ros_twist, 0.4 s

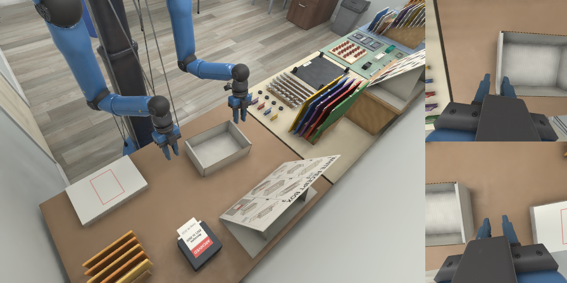R 415 -146 134, 29 -9 -95, -13 -99 5, 28. L 485 206 132, 28 -12 -95, -36 -93 1, 28. Base. Camera 833 -425 914, -36 46 -81, 72 69 7

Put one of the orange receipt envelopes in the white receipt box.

right_twist: {linear: {x: 0.063, y: -0.191, z: 0.008}, angular: {x: -0.15, y: 0.27, z: 0.81}}
right_gripper: {position: 0.025}
left_twist: {linear: {x: -0.001, y: 0.121, z: 0.001}, angular: {x: 0.00, y: 0.00, z: 0.00}}
left_gripper: {position: 0.028}
cmd_vel: {linear: {x: 0.000, y: 0.000}, angular: {z: 0.000}}
